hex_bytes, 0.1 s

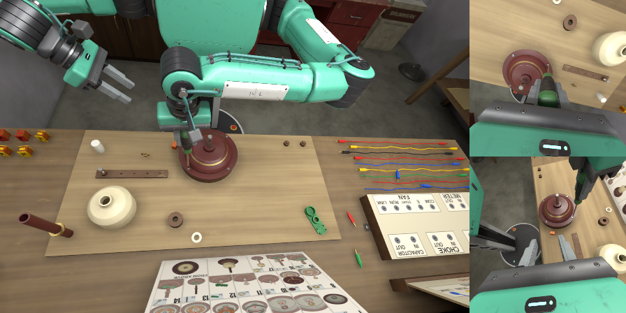R -218 434 422, 67 74 4, 7 -1 -100, 44. L -56 479 316, 0 100 -1, -99 0 -17, 29. Base. Camera 694, 13 86 50, 99 -15 0

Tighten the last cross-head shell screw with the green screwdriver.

80080080080080080098D80A7F880A7F97EE55EFFB800800800
